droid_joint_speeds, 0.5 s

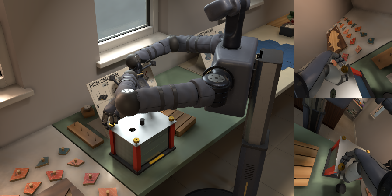R joints 79 17 -84 90 113 -78 -70, 412 43 185, 0 0 -100, -75 66 0, 32, tips 15 23 125, 24 70 125, 6 70 125, -10 40 66, -22 39 60. L joints 94 42 -105 113 63 -105 137, 502 242 186, 0 0 -100, -39 -92 0, 32, tips 15 -23 124, 24 -71 125, 6 -71 125, -10 -40 66, -21 -39 60. Torso joints 754. Base. Camera -74 1307 1062, 30 -79 -53, -94 -35 -1

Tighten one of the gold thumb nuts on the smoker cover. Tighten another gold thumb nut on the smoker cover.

[-0.01, 0.00, 0.00, 0.00, 0.00, 0.01, 0.03, 0.78, 0.000, 0.011, 0.000, 0.000, -0.010, 0.000, 0.000, -0.009, 0.000, 0.000, 0.000, 0.000, 0.000, 0.000, 0.000, -0.01, 0.01, 0.00, 0.00, -0.02, 0.01, -0.01, 0.75, 0.000, -0.006, 0.000, 0.000, 0.007, 0.000, 0.000, 0.007, 0.000, 0.000, 0.000, 0.000, 0.000, 0.000, 0.000, 0.002, 0.000, 0.000, 0.000]
